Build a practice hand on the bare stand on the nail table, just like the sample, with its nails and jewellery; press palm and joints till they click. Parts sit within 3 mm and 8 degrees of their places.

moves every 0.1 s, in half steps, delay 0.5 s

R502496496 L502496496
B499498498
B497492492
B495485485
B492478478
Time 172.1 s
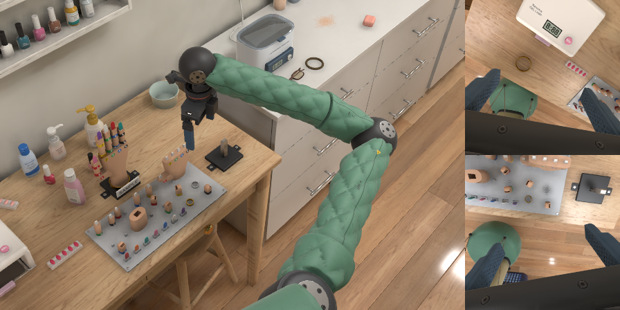C548 R482766511500600500539500592110e595766504 L364759431500600500539500592110e364720305

B489470471
B487465465
B486460460
B483455454
B482454453
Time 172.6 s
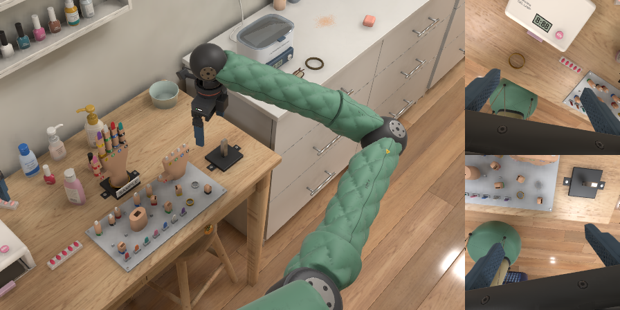C548 R491766515500600500542500591110e602766505 L370759439500600500542500591110e366720311

B482452451
B483453452
B483454454
B483456456
B485461460
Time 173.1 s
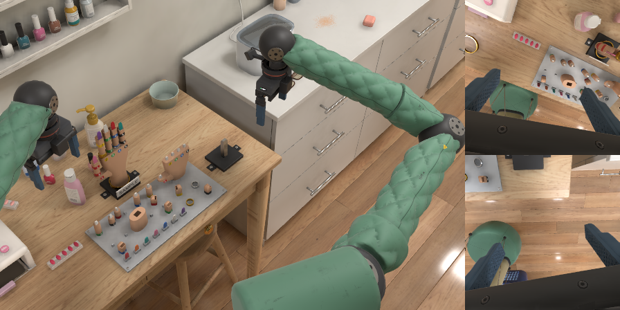C548 R541766536500600500556500583110e651766508 L409759480500600500556500583110e385720357

B487466465
B490472471
B493479479
B495487487
hold
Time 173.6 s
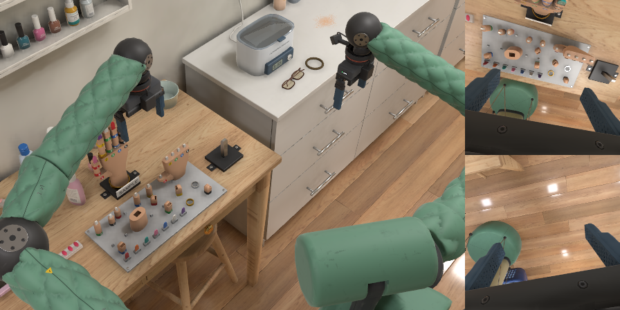C548 R593766548500600500569500573110e697766503 L455759514500600500569501573110e410720396

hold
hold
R503498499 L503498499
hold
hold
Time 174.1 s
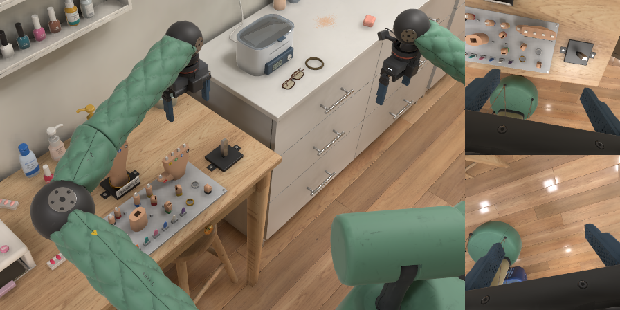C548 R615766550500600500573500568110e715766499 L475759526500600500573501568110e422720410

hold
hold
R499496497 L504500476504502502500
L512502453508504506500
L519504426513506510500
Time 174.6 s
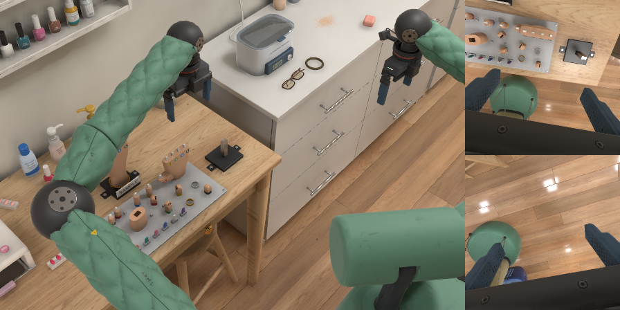C548 R615766550500600500573500568110e716766498 L475759526500600500573500568110e423720411

L528506405517508512500e461492439
L529510393519510512500e460490432
L528510392519510512500e463490434
L528512390516510514500e467492435
L529510393516508514500e472492440
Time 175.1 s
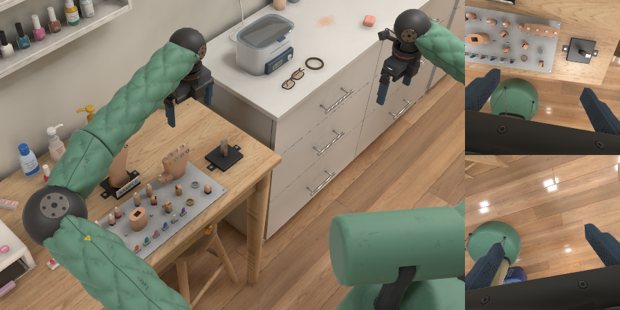C548 R615766550500600500573500568110e716766498 L477760518496600505575500566110e418719404

L528510401516508514500e479492449
L525506413513508510500e484490456
L518504434509506508500e490494472
L510502456507502505500
L505500478
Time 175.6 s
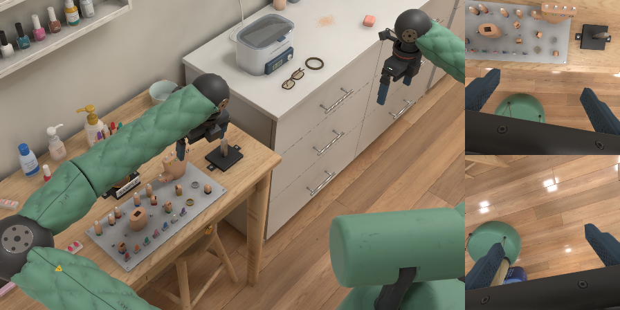C548 R615766550500600500573500568110e716766498 L483763492486597521580499560110e409715387

hold
hold
hold
hold
hold
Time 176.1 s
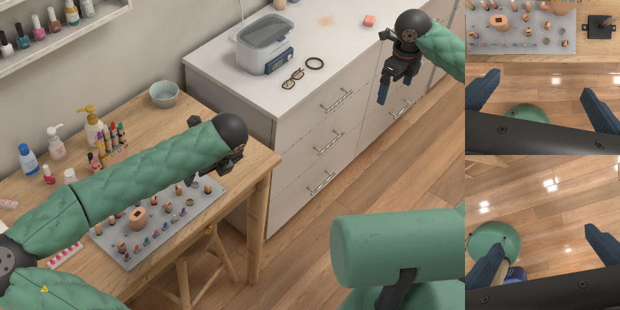C548 R615766550500600500573500568110e716766498 L488765475479593532583500556110e405713375

R500496496 L502496496
hold
L502496496
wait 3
L487510499497510501460
L471526502494520504460
L448546508491532505460
L438558512489542506460
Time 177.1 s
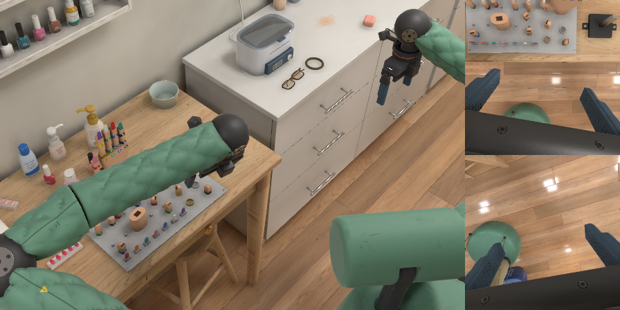C548 R615766550500600500573500568110e716766498 L489765475479593531583500556110e405713375

L429568513486548507469e472562479
L426572514484552506500e475558478
L427570512483550504500
L425572511481550503500
L427570512482550501500
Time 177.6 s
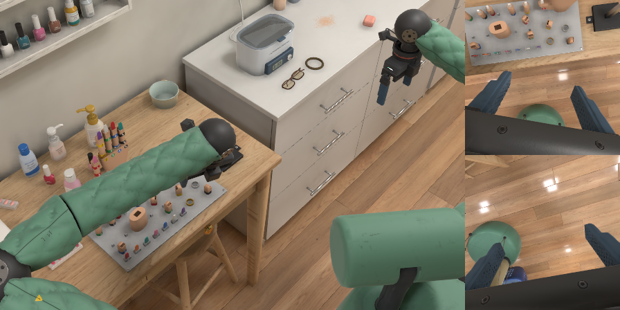C548 R615766550500600500573500568110e716766498 L479774477483594529593505537064e400722371

L425572511482550501500
L426570509481548498500e492546503
L426570509479548497500e496538509
L433562508481544498500
L444552508484538497500
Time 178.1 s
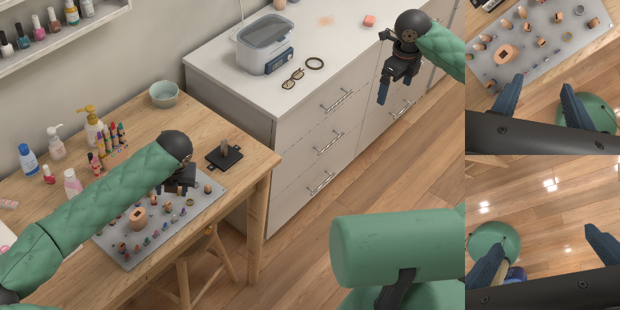C548 R615766550500600500573500568110e716766498 L460794481492598519599510489051e394737365

L458538506487528499500
L473524501492516499500
L487508499497508501500
hold
hold
